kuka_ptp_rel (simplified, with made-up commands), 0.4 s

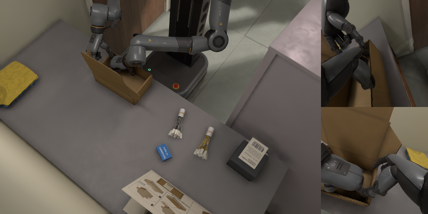R joints 12 24 -34 112 14 -68 56, 552 -64 85, 0 37 -93, 100 -6 -2, 48, tips 20 2 123, 27 90 125, 6 44 75, -13 40 67. L joints 28 29 -46 98 58 -61 -24, 509 -2 15, -3 -3 -100, -28 96 -2, 66, tips 17 12 122, 28 -98 125, 6 -44 75, -13 -40 67. Torso joints 650. Base. Camera 1023 599 1146, -37 -26 -89, -59 81 1

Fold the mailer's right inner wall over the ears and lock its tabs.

R: PTP_REL {A1 -0.07, A2 -0.07, A3 -0.43, A4 -0.49, A5 -0.76, A6 0.23, A7 0.03}
R: GRIP(46.4)
R: SET_thumb({thumb_x -3.3, thumb_y 0.5, thumb_z 0.0})
R: SET_index({index_x -0.3, index_y -0.9, index_z -0.9})
L: PTP_REL {A1 0.08, A2 -0.16, A3 -0.09, A4 -0.17, A5 -0.10, A6 0.02, A7 0.05}
L: GRIP(51.4)
L: SET_thumb({thumb_x 0.1, thumb_y 3.5, thumb_z -0.9})
L: SET_index({index_x -0.7, index_y 1.0, index_z -0.1})
SET_base({forward 0.0, left 0.0, turn_left 0.05})
